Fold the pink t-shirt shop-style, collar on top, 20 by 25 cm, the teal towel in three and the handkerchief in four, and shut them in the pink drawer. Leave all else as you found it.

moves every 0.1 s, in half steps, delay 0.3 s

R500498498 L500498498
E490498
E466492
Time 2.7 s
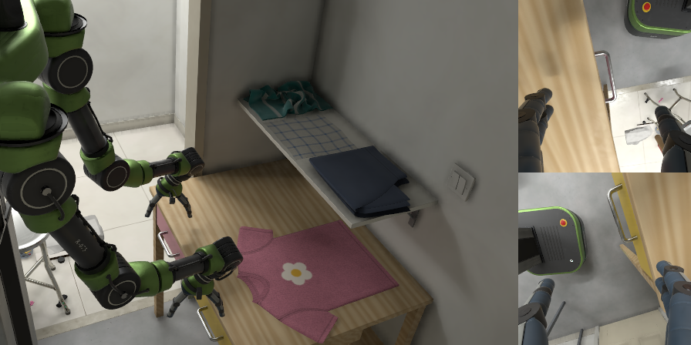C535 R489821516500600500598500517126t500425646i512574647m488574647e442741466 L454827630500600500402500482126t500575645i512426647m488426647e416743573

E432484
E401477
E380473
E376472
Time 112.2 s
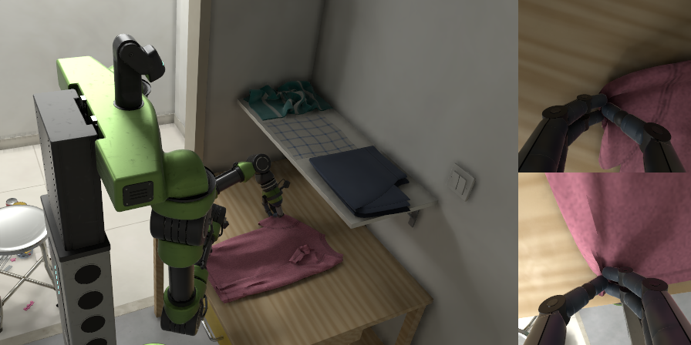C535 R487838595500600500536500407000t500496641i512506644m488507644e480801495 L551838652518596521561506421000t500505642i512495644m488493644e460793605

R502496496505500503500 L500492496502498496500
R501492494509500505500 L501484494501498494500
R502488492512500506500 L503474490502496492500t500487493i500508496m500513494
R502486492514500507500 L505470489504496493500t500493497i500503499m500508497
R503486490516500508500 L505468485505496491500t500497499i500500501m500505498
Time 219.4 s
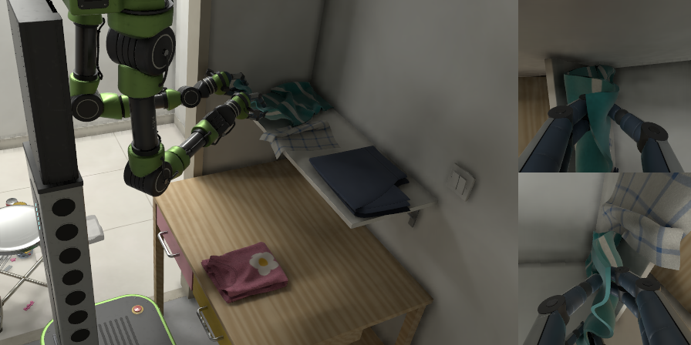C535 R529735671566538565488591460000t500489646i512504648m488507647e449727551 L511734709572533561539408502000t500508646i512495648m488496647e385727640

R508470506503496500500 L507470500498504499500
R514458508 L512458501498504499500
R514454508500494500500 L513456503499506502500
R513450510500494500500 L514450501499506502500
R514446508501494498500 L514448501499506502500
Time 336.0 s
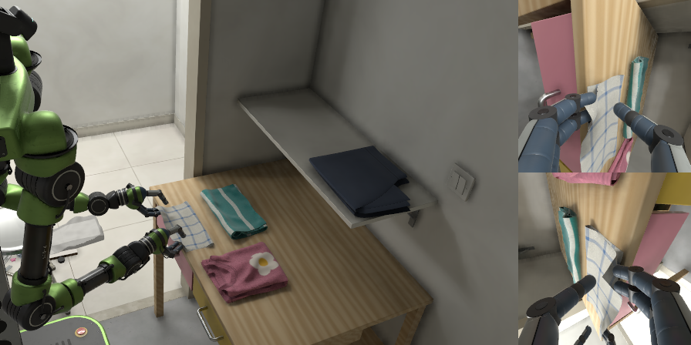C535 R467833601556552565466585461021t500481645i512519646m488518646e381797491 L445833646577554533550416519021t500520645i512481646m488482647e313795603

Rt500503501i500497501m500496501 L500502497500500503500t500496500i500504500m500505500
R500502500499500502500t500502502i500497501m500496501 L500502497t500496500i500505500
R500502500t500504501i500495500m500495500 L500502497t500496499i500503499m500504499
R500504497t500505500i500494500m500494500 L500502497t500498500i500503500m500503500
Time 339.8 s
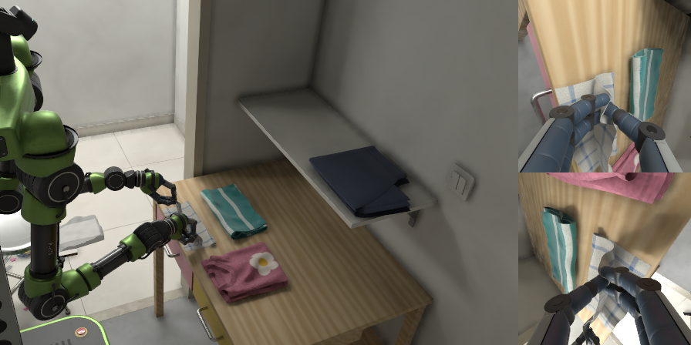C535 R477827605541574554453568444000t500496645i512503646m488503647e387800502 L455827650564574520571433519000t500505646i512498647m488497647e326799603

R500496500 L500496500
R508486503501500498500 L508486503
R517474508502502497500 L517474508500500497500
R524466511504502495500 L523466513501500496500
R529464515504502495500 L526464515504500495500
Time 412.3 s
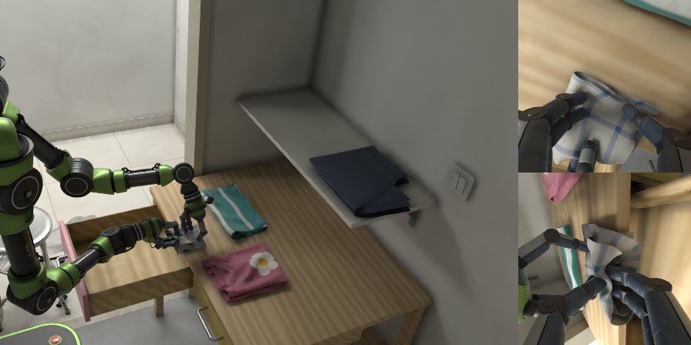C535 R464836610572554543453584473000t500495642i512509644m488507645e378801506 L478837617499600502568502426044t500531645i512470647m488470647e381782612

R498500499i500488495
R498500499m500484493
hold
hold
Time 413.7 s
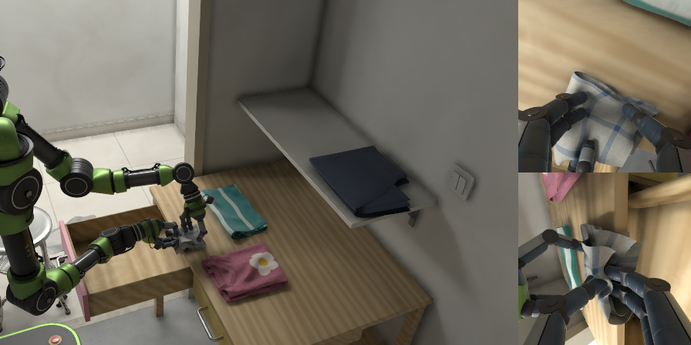C535 R464837610572554543453584473000t500495642i512508644m488507645e378801506 L478837617500600502568502426044t500531646i512470647m488470647e381782611

R498498499 L500472500503496487500
L502474501503496487500
R498496499 L500474503501494488500
L502474504502494491500
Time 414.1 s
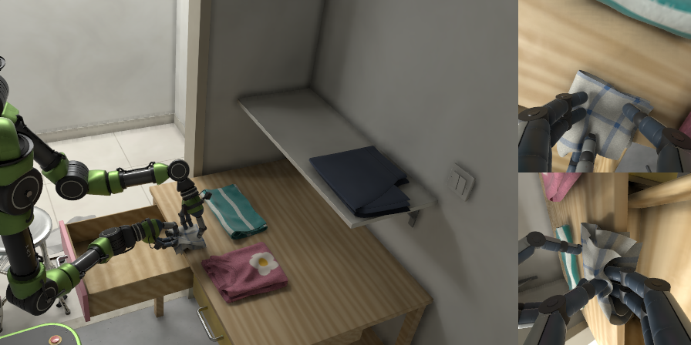C535 R464836610572554543453584473000t500495642i512508644m488507645e378801506 L478833617507600504569498427044t500532645i512470647m488470647e377785611

R496496499 L502476507502492491500
R496496499 L506478509502490491500
R494494498 L507478513500486490500
R491492496 L511478519499480489500
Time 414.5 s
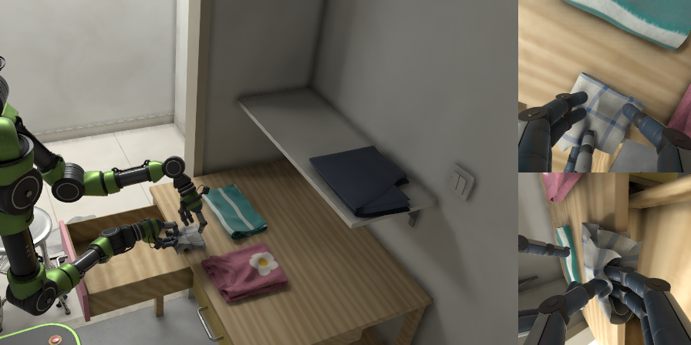C535 R464836610572554543453584473000t500495642i512508644m488507645e378801505 L478828618514599506571494430044t500531645i512470647m488470647e374787610

R486492495499500502500 L515478524498476486500
R482490494 L518476529498472486500
R480488493 L519476535497470485500
R477488490 L521476539495468484500
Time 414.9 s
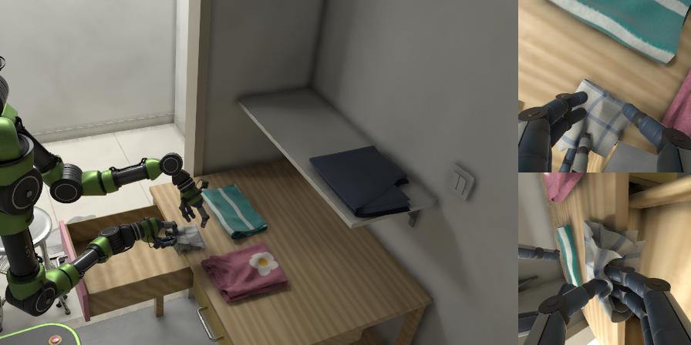C535 R463835609572554543453584473000t500495642i512508644m488507645e377801505 L480824620519598507576490436044t500531645i512470647m488470647e373788610

R474488491 L521478541496466482500
R473490492499500502500 L523480543495466481500
R472492491 L526480542495466481500
R470496490499500502500 L526482542493468480500
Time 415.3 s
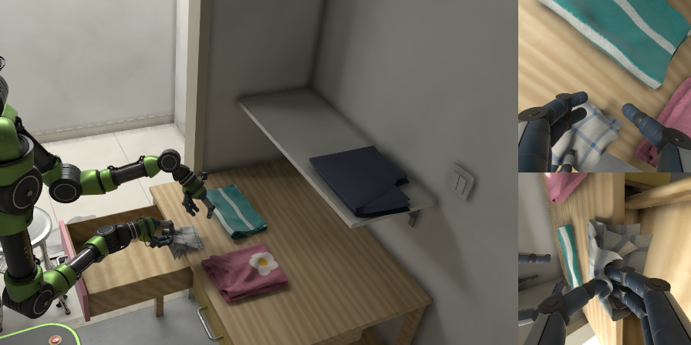C535 R459834608572555543452583472000t500495642i512508644m488507645e376801502 L484820626527596509585481451044t500531645i512470647m488470647e372788611

R469500488498500503500 L525484539492470481500
R464506490498500503500 L525486537492472481500
R459510491496500505500 L524488534493476482500
R454516490496500505500 L524492528495478484500
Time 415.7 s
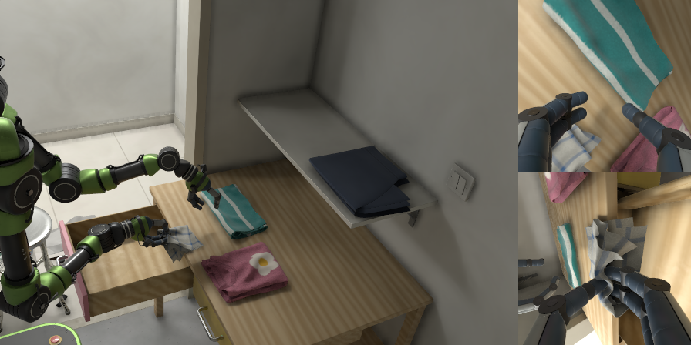C535 R454832606571556542452583472000t500495642i512508644m488507645e375801499 L489817634535593512591469471044t500531645i512470647m488470647e371788612

R450518490498500506500 L522496524495482484500
R449520491496500505500 L521496521494484485500
R448522493496500505500 L521498521495484486500
R448522496496500505500 L523500520495486486500
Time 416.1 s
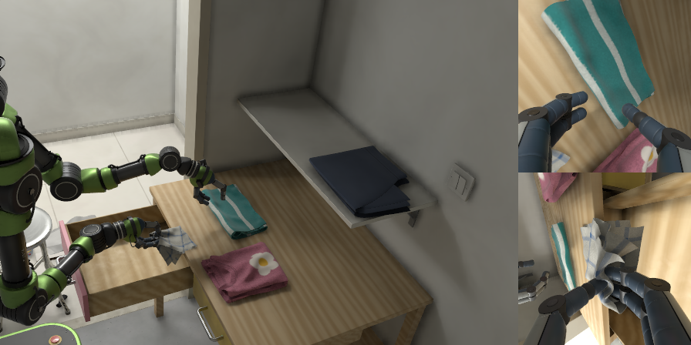C535 R448834605570559541449581470000t500495642i512508644m488507645e374801495 L494815641543589514590458488044t500531645i512470647m488470647e372788613

R448520498498500506500 L523500520495486486500
R452516501498500506500 L523500520495488486500
R455514506496500505500 L523502520496488489500
R457512513496500505500 L522504517496490489500
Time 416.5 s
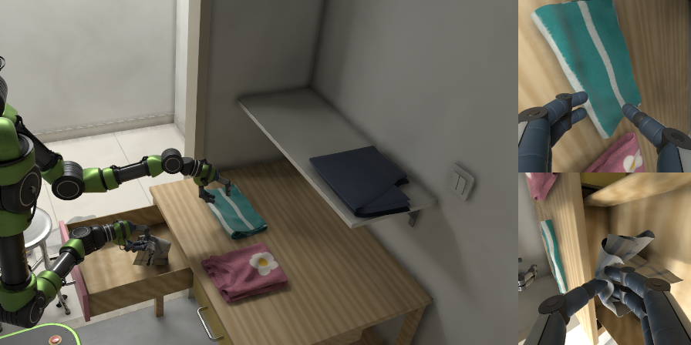C535 R438838603568562540447579468000t500495642i512508644m488507645e374801493 L498815645549586515587450498044t500531645i512470647m488470647e373787614

R457510520496500505500 L521506516497490490500
R457506527498500506500 L521506516497492490500
R456506534498500506500 L521506516496492492500
R455506539498500506500 L519508515496492492500
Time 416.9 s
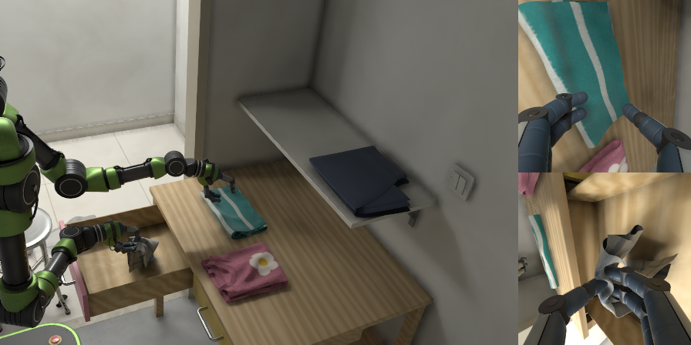C535 R430841604566564539445576467000t500495642i512508644m488507645e375801493 L503815649554582517583444506044t500531645i512470647m488470647e375785615

R454506543495500506500 L517508513496494492500
R454506543495500506500 L517508513498494493500
R457504543 L516510512496494495500
R461504538498500506500 L516510512
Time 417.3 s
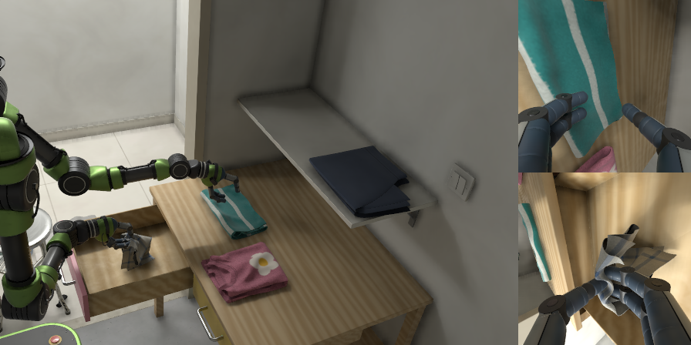C535 R422843610564567538442574466000t500495642i512508644m488507645e376801499 L507817652558580518579440512044t500531645i512470647m488470647e378783616

R463504535498500506500 L516508509498496496500
R467504530498500506500
R471504525496498505500
R473502522496498505500
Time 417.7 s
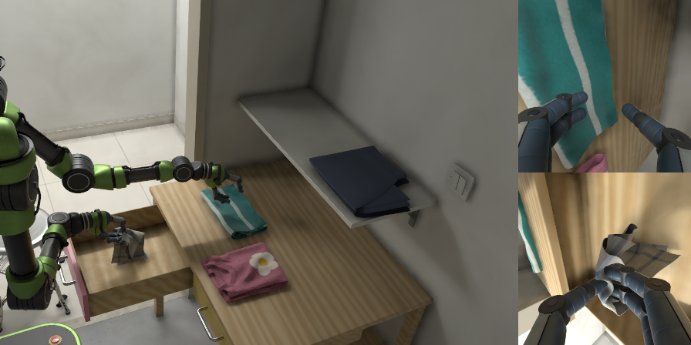C535 R414844618562570536440571465000t500495642i512508644m488507645e376801507 L511819654560578518577438516044t500531645i512470647m488470647e381781617

R475502519496500505500
R477502517498500506500 L498498499
R477502517498500506500
R479502514498500506500
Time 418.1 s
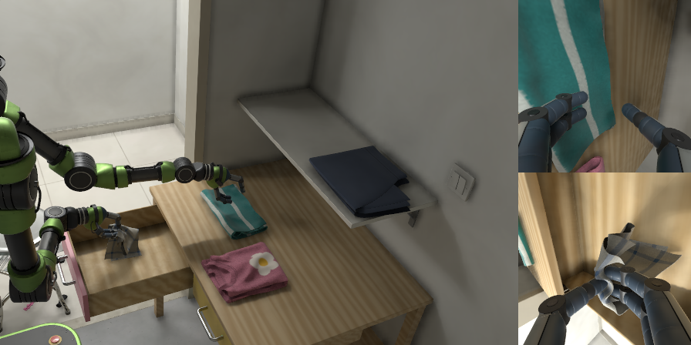C535 R409845623559573535438569463000t500495642i512508644m488507645e375801513 L512820655561577518576437517044t500531645i512470647m488470647e382780617

R481502515496500505500
R483502512496500505500
R484502511
R486500509499500504500
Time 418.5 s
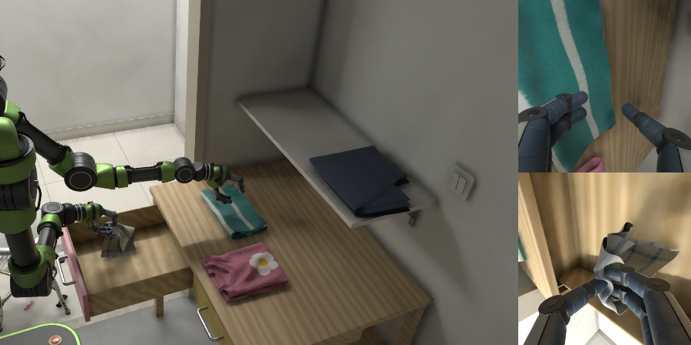C535 R404846626557575534435566462000t500495642i512508644m488507645e374800517 L512820655561577518576437517044t500531645i512470647m488470647e382780617

R486500509499500504500
R487500507498500503500
R490500507498500503500
hold
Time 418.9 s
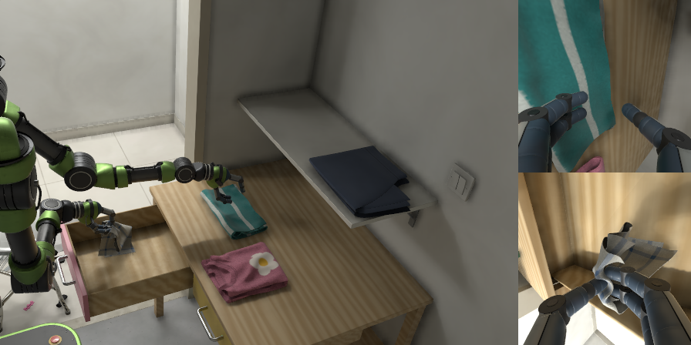C535 R402846629555577532434564461000t500495642i512508644m488507645e373800520 L512820655561577518576437517044t500531645i512470647m488470647e382780617

R497500500
hold
hold
hold
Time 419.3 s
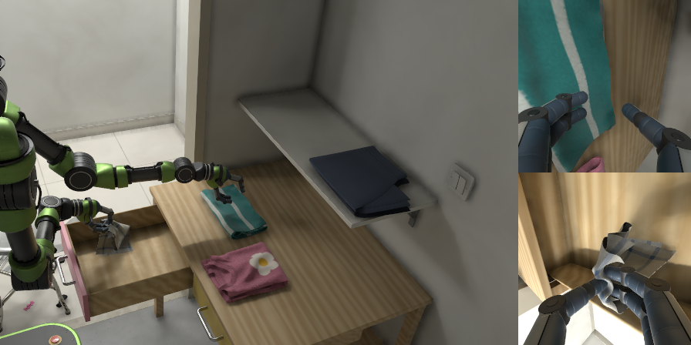C535 R400847630553579531432562460000t500495642i512508644m488507645e373799522 L512820655561577518576437517044t500531645i512470647m488470647e382780617

R500500503501500498500
R502502504502500497500
R504506508502502497500
R504508508504502495500
R504508511502502494500
R504508511502502494500
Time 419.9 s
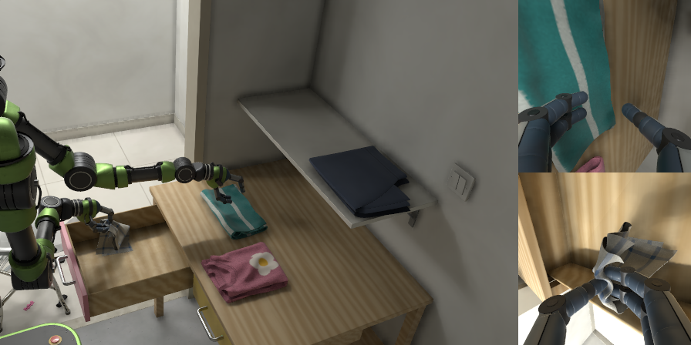C535 R400847631554578532433562460000t500495642i512508644m488507645e372799522 L512820655561577518576437517044t500531645i512470647m488470647e382780617

R504510511504504495500
R504512511505504494500
R506512509
R506512509502502497500
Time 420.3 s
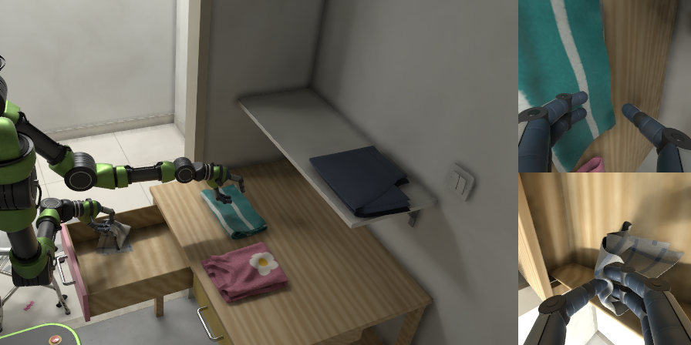C535 R401849633557576532434565462000t500495642i512508644m488507645e372798525 L512820655561577518576437517044t500531645i512470647m488470647e382780617

R507514510
R507516510501502498500
R506514509
R504514508
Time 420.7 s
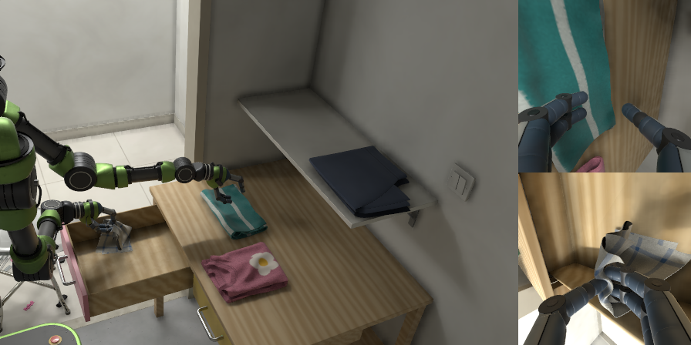C535 R402851635559574532435568465000t500495642i512508644m488507645e371797529 L512820655561577518576437517044t500531645i512470647m488470647e382780617

R505514506
R505514506500502500500
R505512506
R505512504
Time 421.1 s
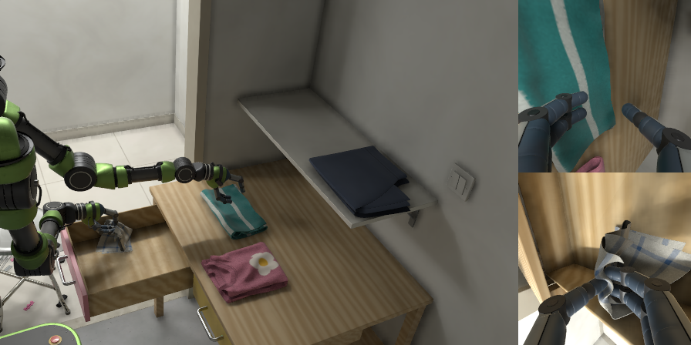C535 R404854637560573532435568466000t500495642i512508644m488507645e371796533 L512820655561577518576437517044t500531645i512470647m488470647e382780617

hold
hold
hold
hold
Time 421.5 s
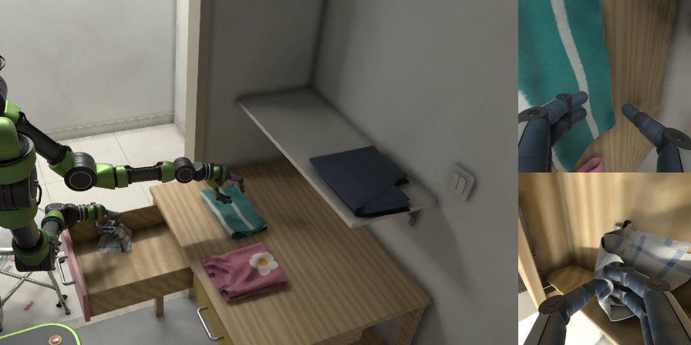C535 R405857638561573532435568466000t500495642i512508644m488507645e371795536 L512820655561577518576437517044t500531645i512470647m488470647e382780617

R500502500499500502500
R500506503498502503500
R502510504498502506500
R502512501498502506500
R502514501498502506500
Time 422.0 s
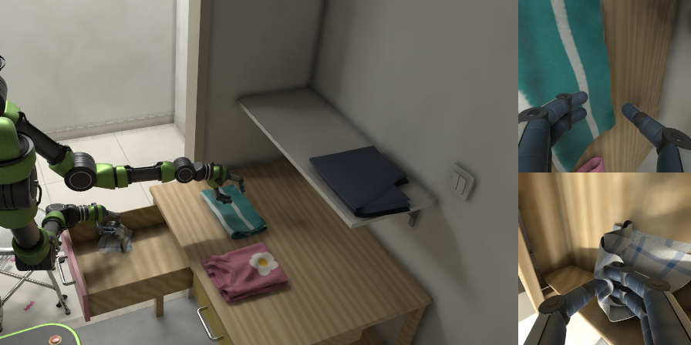C535 R405858638560574531435568466000t500495642i512508644m488507645e371795536 L512820655561577518576437517044t500531645i512470647m488470647e382780617

R502512501498502506500
R500514503497502508500
R499516502497502508500
R499516502497502508500
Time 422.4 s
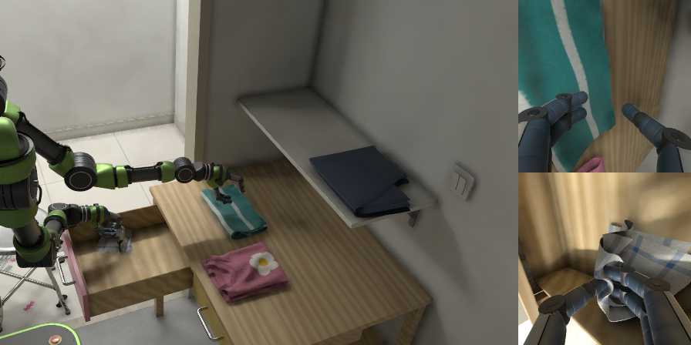C535 R405860639558576529432565466000t500495642i512508644m488507645e371794538 L512820655561577518576437517044t500531645i512470647m488470647e382780617

R498516499496504509500
R497514498496504509500
R495514496496502509500
R492516494496502509500
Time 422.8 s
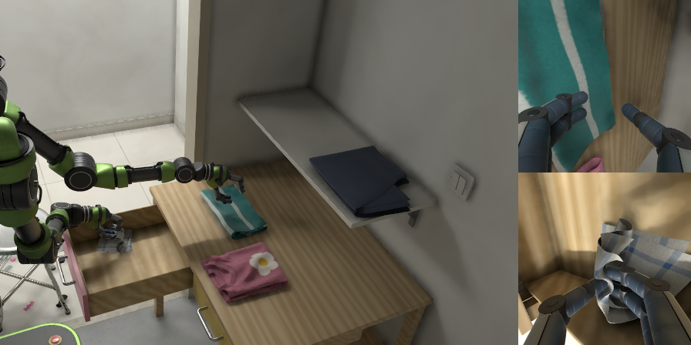C535 R405863640555579527428561466000t500495642i512508644m488507645e371793541 L512820655561577518576437517044t500531645i512470647m488470647e382780617

R490516493496502509500
R488514493496502509500
R486512492496502509500
R484512491497502508500
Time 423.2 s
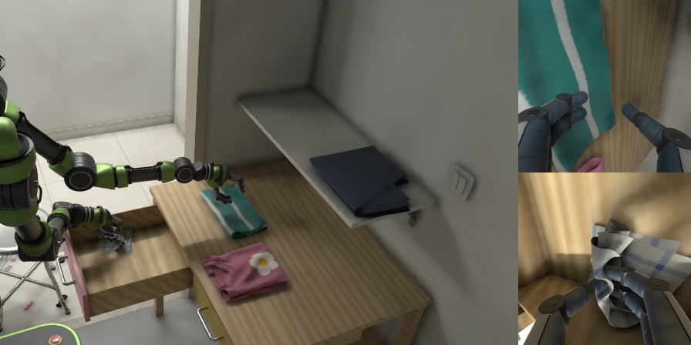C535 R404867639550583523424555465000t500495642i512508644m488507645e371792542 L512820655561577518576437517044t500531645i512470647m488470647e382780617

R484512491497502508500
R486510492497502508500
R488508493
R491504496
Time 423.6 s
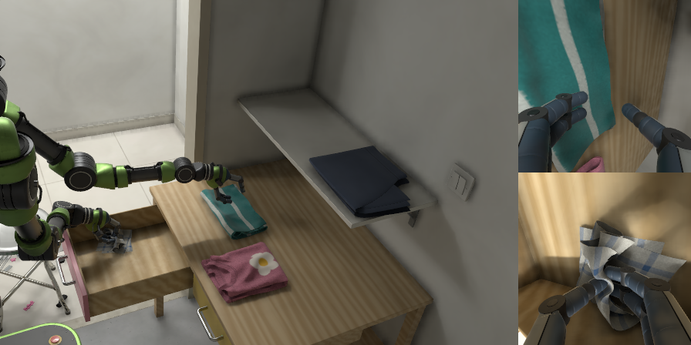C535 R402869638546586521421550465000t500495642i512508644m488507645e371792543 L512820655561577518576437517044t500531645i512470647m488470647e382780617

R495502496499500502500
hold
hold
hold
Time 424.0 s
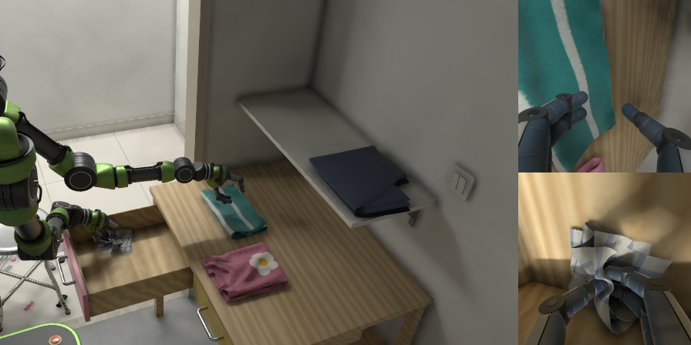C535 R400871637544588519419548465000t500495642i512508644m488507645e371792543 L512820655561577518576437517044t500531645i512470647m488470647e382780617

R495498496
R491498496
R486500495500500503500
R486500495
R486498495499500504500
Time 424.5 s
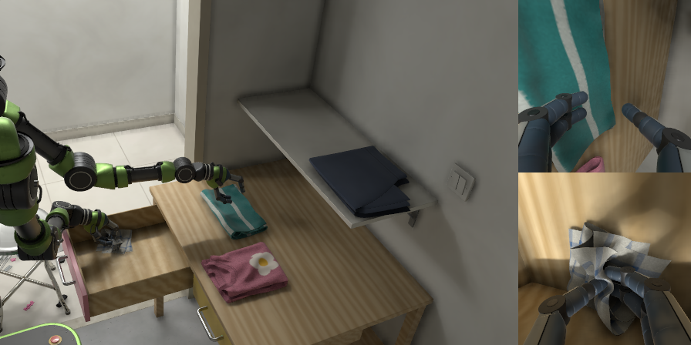C535 R399871637543588519419547464000t500495642i512508644m488507645e371792543 L512820655561577518576437517044t500531645i512470647m488470647e382780617

R489498494
R491500496498500503500
R494500495
R495500496499500502500
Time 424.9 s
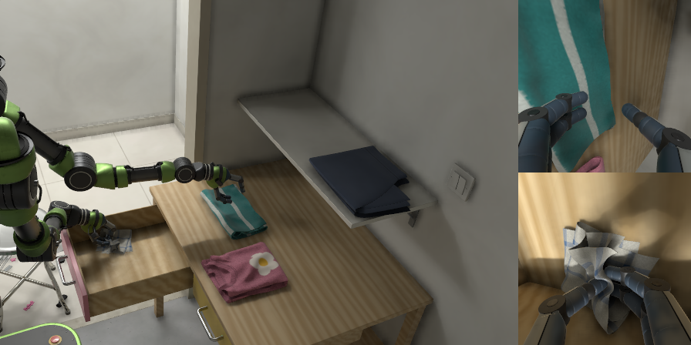C535 R397871636541589518418545464000t500495642i512508644m488507645e370792542 L512820655561577518576437517044t500531645i512470647m488470647e382780617

R495502496500500503500
R497502498
R498502499499500502500
R498502499499500502500
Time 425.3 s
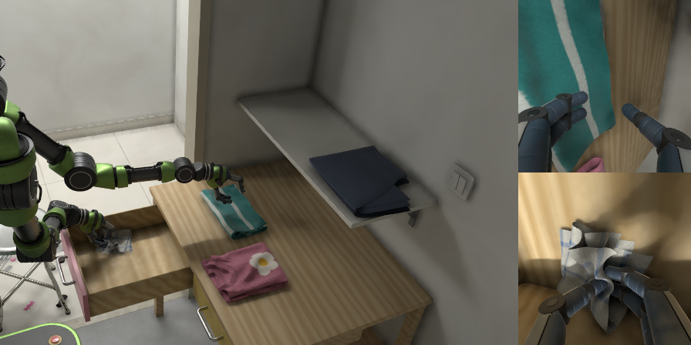C535 R396871635540590517418544464000t500495642i512508644m488507645e370792542 L512820655561577518576437517044t500531645i512470647m488470647e382780617

hold
hold
hold
hold
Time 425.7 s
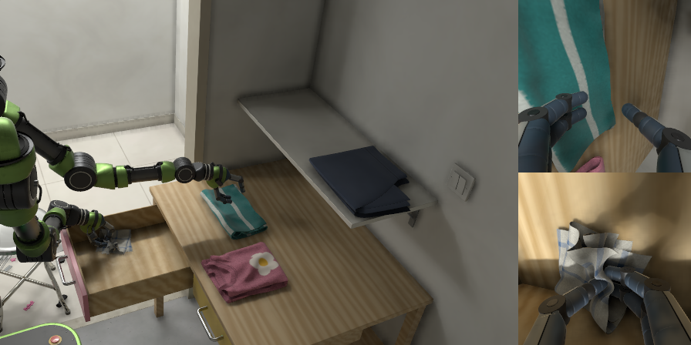C535 R395872635539590517417543464000t500495642i512508644m488507645e370792542 L512820655561577518576437517044t500531645i512470647m488470647e382780617

hold
R500502497
hold
R498502496
R496502495499498502500
R496502492498494503500
R497500488496492505500
R496502482498490506500
R494502478498490506500
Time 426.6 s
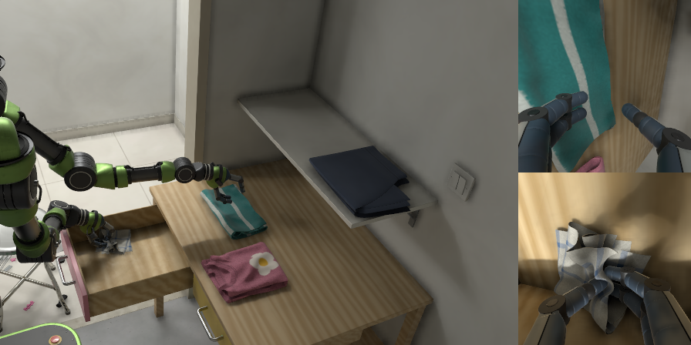C535 R395872635538591517417542463000t500495642i512508644m488507645e370793542 L512820655561577518576437517044t500531645i512470647m488470647e382780617

R492502474498490506500
R492502471496490505500
R491502473496490505500i500488494
R491500476496490505500
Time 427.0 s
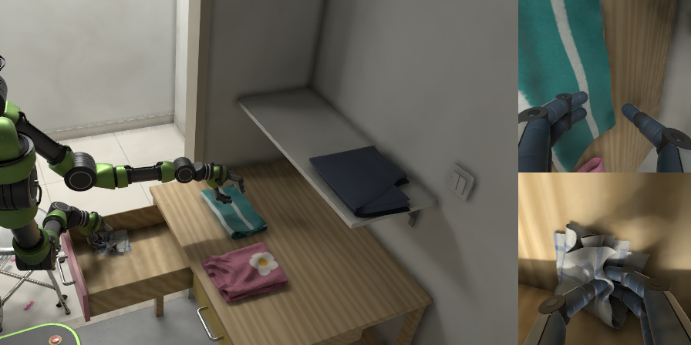C535 R394872632534592518418539457000t500495642i512508644m488507645e371795536 L512820655561577518576437517044t500531645i512470647m488470647e382780617

R491502478496490505500
R490502480496492505500
R489502481495492506500
R489502481495492506500
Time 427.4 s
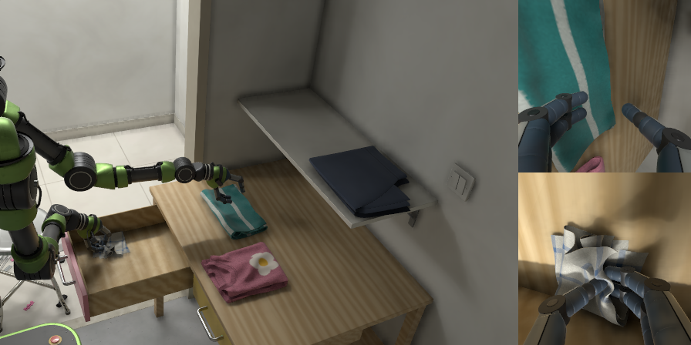C535 R393872628530594518420535452000t500495642i512508644m488507645e372797529 L512820655561577518576437517044t500531645i512470647m488470647e382780617

R491502483495492506500
R489502484496492505500
R488502486496492505500
R488502486496494505500
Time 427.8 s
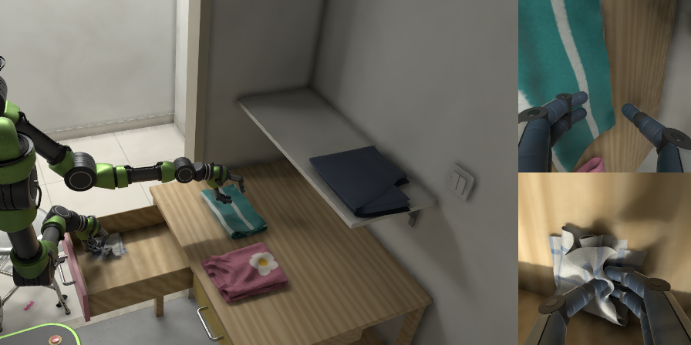C535 R391872625526595517421531447000t500495642i512508644m488507645e373798525 L512820655561577518576437517044t500531645i512470647m488470647e382780617

R488502486496494505500
R490502487496494505500
R491504488
R491504488498496503500
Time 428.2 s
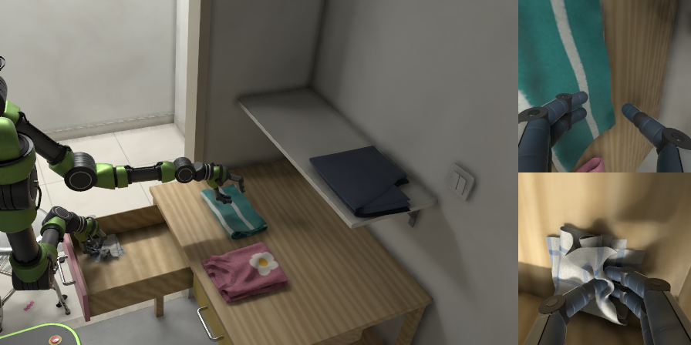C535 R389872623522596516423527443000t500495642i512508644m488507645e373799522 L512820655561577518576437517044t500531645i512470647m488470647e382780617

hold
hold
hold
hold
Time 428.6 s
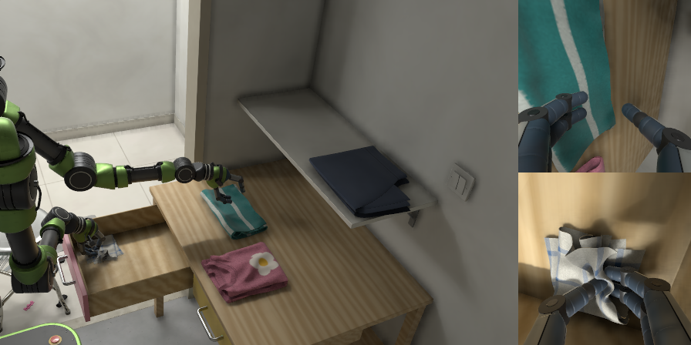C535 R387872621519597516424525440000t500495642i512508644m488507645e374800520 L512820655561577518576437517044t500531645i512470647m488470647e382780617

R495500496496500502500
R494496495495502504500
R494494495495504506500
R494492495495506506500
R494492495495506506500
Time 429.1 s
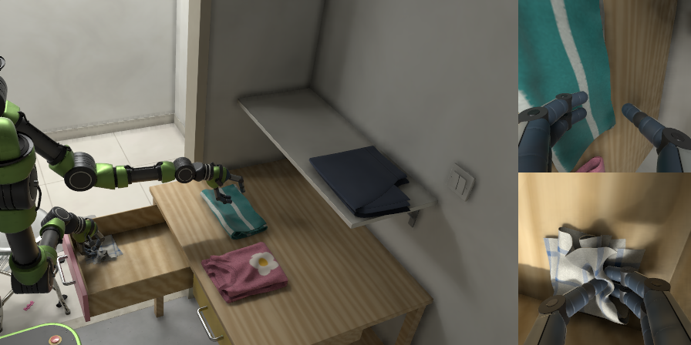C535 R387872621518597515424523440000t500495642i512508644m488507645e374800519 L512820655561577518576437517044t500531645i512470647m488470647e382780617

R495492496495504506500i500488495
R495496496496504505500t500509495i500493497m500491495
R497498498498502503500t500495501i500504501m500503500
R498498499t500485503i500511502m500512501
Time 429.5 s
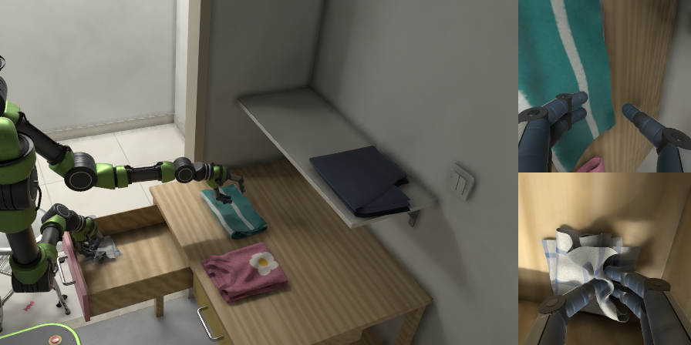C535 R386871620515598511421518442000t500495642i512508644m488507645e374800520 L512820655561577518576437517044t500531645i512470647m488470647e382780617

Rt500483503i500512502m500514501
R502498501t500487503m500511501
R503498502t500495501i500504501m500505501
R503498502
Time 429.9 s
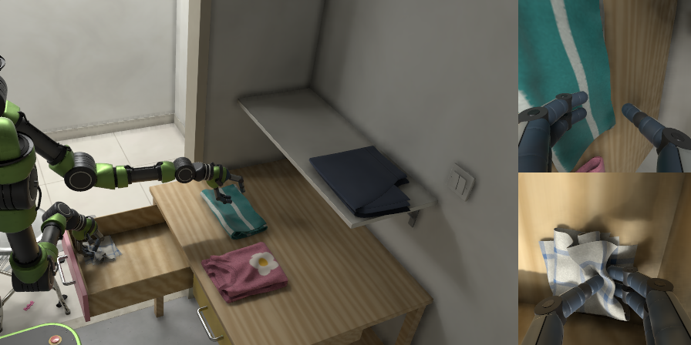C535 R385871620513599509420516442009t500487644i512514645m488513646e374799521 L512820655561577518576437517044t500531645i512470647m488470647e382780617

R503498502
R503498502m500499500
hold
R502494501
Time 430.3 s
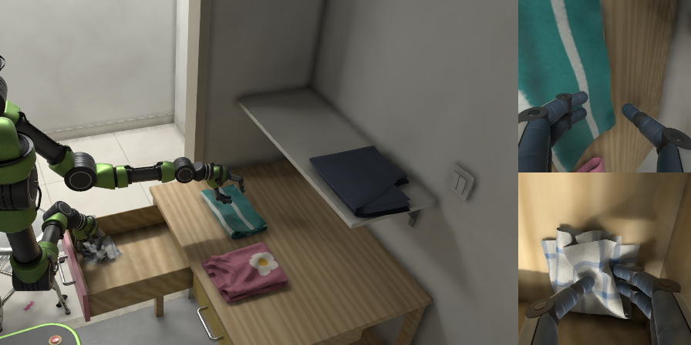C535 R386870620513599509420516442025t500479645i512520647m488521647e374799521 L512820655561577518576437517044t500531645i512470647m488470647e382780617

R500490500501500498500t500499500i500501500m500501500
R498484499502500497500
R497482498t500498500i500502500m500502500
R498478499502500497500
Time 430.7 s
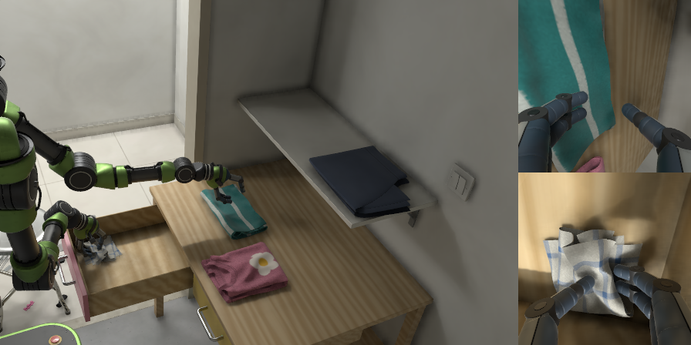C535 R387870621513599509420516442024t500479645i512520647m488520647e374799522 L512820655561577518576437517044t500531645i512470647m488470647e382780617

R498476499502500497500
R500476497504502495500
R500476497505502494500m500501500
R500476497506502492500
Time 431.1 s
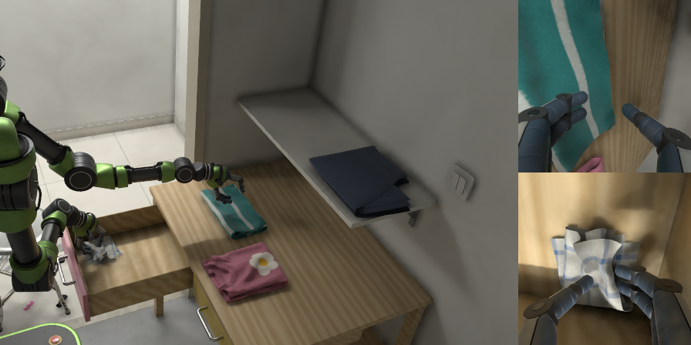C535 R386866621515598511420518443028t500477645i512522647m488522647e374800521 L512820655561577518576437517044t500531645i512470647m488470647e382780617

R501474498506502489500
R504474498507502488500
R506474495507502488500t500499500i500501500
R508474496509502489500
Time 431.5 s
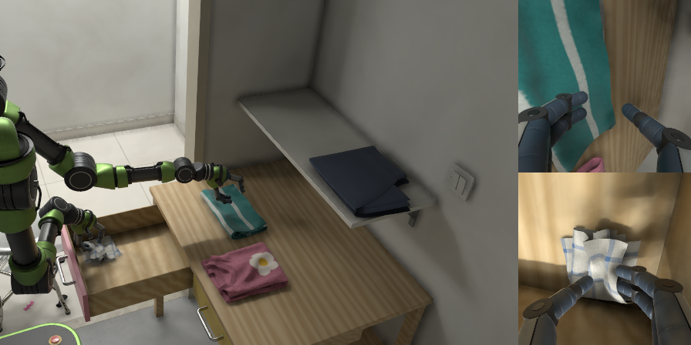C535 R387862621519597514420523444029t500477645i512522647m488522647e374800519 L512820655561577518576437517044t500531645i512470647m488470647e382780617

R508472496507502490500
R510472497507502490500
R511472496507502490500
R508482496
